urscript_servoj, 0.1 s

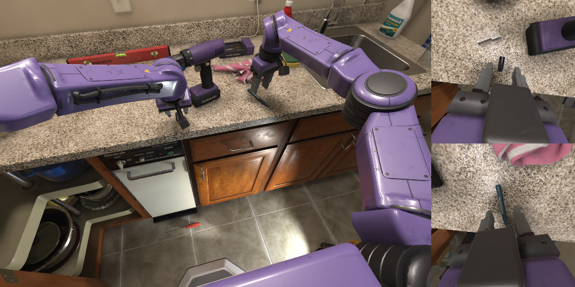R joints 104 32 69 47 77 100 143, 677 -325 55, 8 2 -100, 32 -95 1, 45. L joints 123 3 50 79 -58 -60 85, 623 -8 54, 47 -2 -88, -1 -100 2, 45. Torso joints 712. Camera 124 -18 506, 59 -14 -80, -24 -97 0
servoj([1.8122, 0.5567, 1.1999, 0.8223, 1.3504, 1.7435, 2.5045]) # right
rq_move(134) # right
servoj([2.1493, 0.0522, 0.8722, 1.3818, -1.0120, -1.0510, 1.4800]) # left
rq_move(133) # left
set_torso([0.712])

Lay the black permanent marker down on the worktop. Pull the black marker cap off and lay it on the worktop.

servoj([1.9074, 0.6033, 1.1784, 0.8874, 1.3352, 1.8270, 2.4791]) # right
servoj([2.2562, 0.1002, 0.9115, 1.5092, -0.9730, -1.1080, 1.5428]) # left
